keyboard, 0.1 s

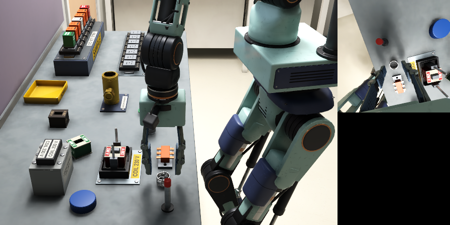R -11 605 782, 0 100 0, -100 0 1, 54. Base. Camera 1451, 0 51 86, 100 0 0

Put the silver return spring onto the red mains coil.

> f9
